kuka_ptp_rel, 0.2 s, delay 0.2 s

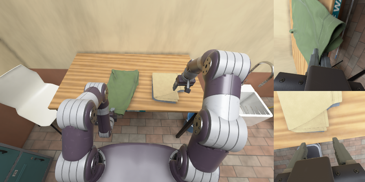R joints 13 24 25 87 4 34 -16, 509 -279 990, 17 1 -99, 0 -100 -1, 67. L joints -2 48 59 98 2 -86 -92, 432 183 818, 87 0 -50, -50 4 -87, 9. Torso joints 740. Base. Camera 18 0 1608, 60 1 -80, 1 -100 0

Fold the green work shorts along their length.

L: PTP_REL {A1 0.05, A2 -6.57, A3 -5.26, A4 5.75, A5 -0.16, A6 12.61, A7 0.70}
L: GRIP(5.3)
